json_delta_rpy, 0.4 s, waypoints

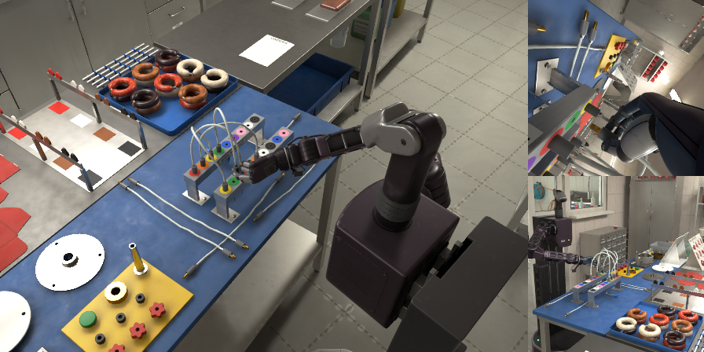R 533 -62 161, 92 30 -26, -31 95 -2, 10, tips 14 26 105, 21 49 106, 5 49 105, -8 36 47, -18 35 43. Base. Camera -148 502 1077, 49 -48 -73, -70 -72 0

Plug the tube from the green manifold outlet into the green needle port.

{"arm": {"position": {"x": 15.2, "y": 5.3, "z": -22.9}, "rotation": {"roll": -1.4, "pitch": 1.2, "yaw": 0.0}, "grip": 0.00, "thumb": {"thumb_x": 3.0, "thumb_y": 25.7, "thumb_z": -10.9}, "index": {"index_x": -3.0, "index_y": -14.6, "index_z": -5.8}, "middle": {"middle_x": 0.3, "middle_y": -10.1, "middle_z": -5.0}, "ring": {"ring_x": -0.1, "ring_y": -0.7, "ring_z": 0.5}, "little": {"little_x": 0.5, "little_y": -0.8, "little_z": 0.7}}, "base": {"forward": 0.0, "left": 0.1, "turn_left": 0.0}}
